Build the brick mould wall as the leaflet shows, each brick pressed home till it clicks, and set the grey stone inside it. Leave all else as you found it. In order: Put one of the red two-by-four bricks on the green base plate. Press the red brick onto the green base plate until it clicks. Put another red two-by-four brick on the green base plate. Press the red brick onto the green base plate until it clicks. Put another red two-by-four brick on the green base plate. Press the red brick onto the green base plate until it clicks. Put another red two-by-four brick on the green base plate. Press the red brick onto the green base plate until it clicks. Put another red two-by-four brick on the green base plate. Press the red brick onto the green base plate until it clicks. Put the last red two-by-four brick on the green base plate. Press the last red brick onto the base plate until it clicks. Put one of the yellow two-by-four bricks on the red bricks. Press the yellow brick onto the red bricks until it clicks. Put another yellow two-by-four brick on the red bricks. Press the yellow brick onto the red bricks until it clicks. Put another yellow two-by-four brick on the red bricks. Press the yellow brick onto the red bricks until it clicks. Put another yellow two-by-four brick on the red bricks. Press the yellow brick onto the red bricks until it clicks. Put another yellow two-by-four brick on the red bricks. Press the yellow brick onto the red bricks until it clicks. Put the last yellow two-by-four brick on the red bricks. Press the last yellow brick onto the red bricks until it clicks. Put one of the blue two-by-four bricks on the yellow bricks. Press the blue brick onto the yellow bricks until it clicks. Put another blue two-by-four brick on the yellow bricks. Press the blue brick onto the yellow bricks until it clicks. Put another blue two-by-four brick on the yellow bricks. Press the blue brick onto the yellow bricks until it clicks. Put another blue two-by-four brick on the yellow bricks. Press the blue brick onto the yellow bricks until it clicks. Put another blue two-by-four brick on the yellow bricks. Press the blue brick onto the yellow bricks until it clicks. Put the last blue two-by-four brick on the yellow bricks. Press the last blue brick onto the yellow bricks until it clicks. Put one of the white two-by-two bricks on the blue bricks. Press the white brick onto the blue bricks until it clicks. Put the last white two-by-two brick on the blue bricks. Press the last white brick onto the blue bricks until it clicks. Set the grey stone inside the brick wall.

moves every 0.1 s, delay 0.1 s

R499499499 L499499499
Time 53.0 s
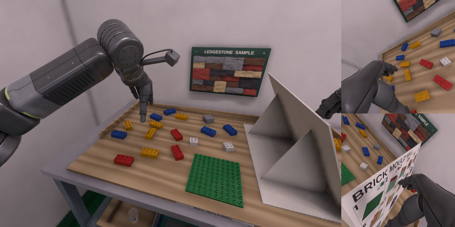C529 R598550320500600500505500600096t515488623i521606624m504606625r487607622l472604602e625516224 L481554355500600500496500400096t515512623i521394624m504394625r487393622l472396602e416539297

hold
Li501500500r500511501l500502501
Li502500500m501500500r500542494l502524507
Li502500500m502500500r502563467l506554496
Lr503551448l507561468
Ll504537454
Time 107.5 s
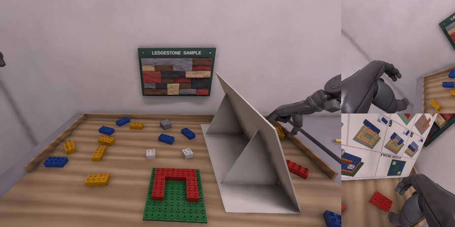C529 R608586369500600500427500569050t515514624i523580625m506579625r490540566l479539560e604551283 L413516321484585550526552419050t515486624i523420626m506420626r490460566l478460559e373543260

hold
R498499498
Re503498497
R499499498
hold
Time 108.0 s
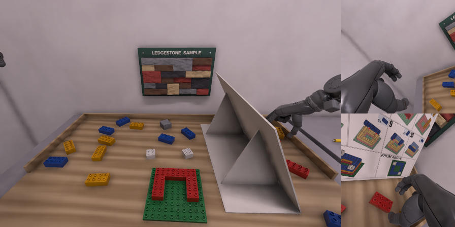C529 R608586369501600500427500569050t515514624i523580625m506579625r490540566l479539560e605550282 L413516321484585550526552419050t515486624i523420626m506420626r490460566l478460559e373542260

hold
R499511498t500502500i501498500m500497500
R499524497500499501500t500505500i501495500m500495500
R500529498
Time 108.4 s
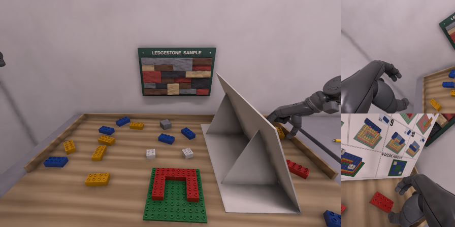C529 R608589368501600500427500569048t515515624i524579625m506578625r490540566l479539560e605551282 L413516321484585550526552419050t515486624i523420626m506420626r490460566l478460559e373542260

R501522499t500504500i500495500m500495500
R500513499t500504500i500495500m500495500
R499506498i500495500m500495500
Rt500504500i500495500m500495500
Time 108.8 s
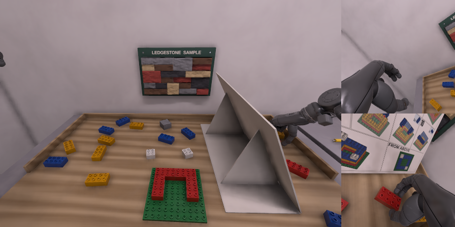C529 R608598368500600500427500568036t515521624i524572625m506571625r490540566l479539560e607556281 L413516321484585550526552419050t515486624i523420626m506420626r490460566l478460559e373542260

Rt500504500i500495500m500495500
Rt500504500i500495500m500495500
R500497499t500499500i500495500m501500500
R500487499t500503499i499499499m500499499
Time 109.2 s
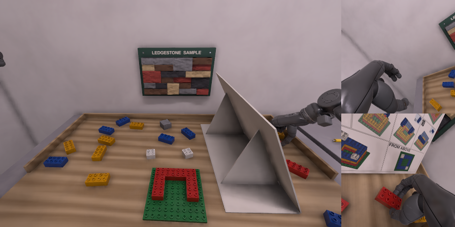C529 R608598368500600500427500568029t515523624i524567626m506567626r490540566l479539560e608557280 L413516321484585550526552419050t515486624i523420626m506420626r490460566l478460559e373542260

R499475497t501510498i499497499m500496498r500500498l500500498
R495464491t502517496i499495498m499493497r500500497
R489461482i499493499l501500497e520485481
R484468472t501515497m499492498r500500497e530489470
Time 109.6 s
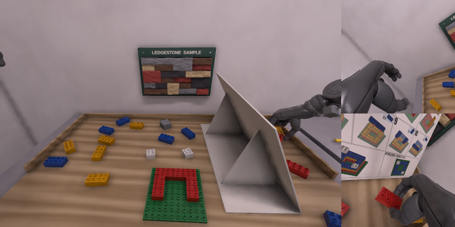C529 R607588366500600500427500568027t515525624i524567625m506566625r490540564l478539558e609553279 L413516321484585550526552419050t515486624i523420626m506420626r490460566l478460559e373542260

R479479464i499492498r500500497l501501498
R479489466l501500498
R483493473r500500497l500500498
R489496484
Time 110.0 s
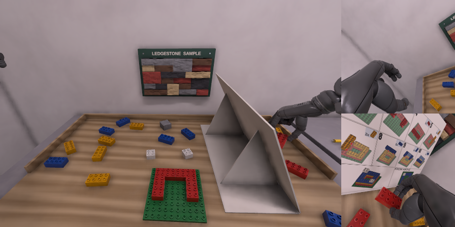C529 R599581354500600500427500568027t515524624i524566625m506566625r490540561l479540555e621551267 L413517322484585550526552419050t515486624i523420626m506420626r490460566l478460559e373543260

R495497493i499493498r500501497l500500498
hold
Rl500501498
R500499499r499501499
B499502497
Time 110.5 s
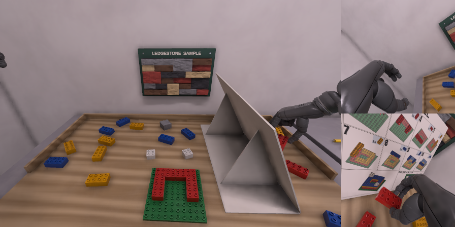C529 R597580352500600500427500568027t515524624i523566625m506566625r491541558l479540553e623551263 L413517322484585550526552419050t515486624i523420626m506420626r490460566l478460559e373543260

B496509487
Rt500515496r500501499l500501499 B491521470
B487533453
B484542442
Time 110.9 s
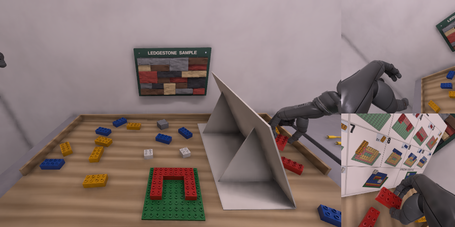C529 R596581351499600500427500568027t515524624i523566625m506566625r490542557l478541552e621551262 L413516321483585550526552419050t515486624i523420626m506420626r490460566l478460559e371543259

B482547436
B481548434
B483545437
B486537447
